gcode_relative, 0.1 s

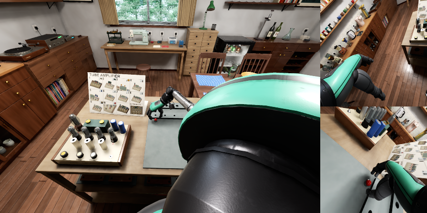R 454 -499 51, 1 -1 -100, 70 71 0, 47, tips 15 16 124, 24 77 125, 6 77 125, -10 40 66, -21 39 59. L 311 414 494, 0 0 -100, -100 0 0, 96, tips 15 12 123, 21 -106 124, 4 -106 125, -13 -107 122, -28 -104 102. Base. Head -50 40. Camera 64 -65 661, 47 -58 -66, -77 -64 2

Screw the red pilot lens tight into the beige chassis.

T1 G91 G1 X-0.3 Y0.3 Z-6.9 A0.0 B0.0 C0.0 S38.3
T1 M100 (index) 0.0 -1.2 0.0
T1 M100 (middle) 0.0 -0.9 0.0
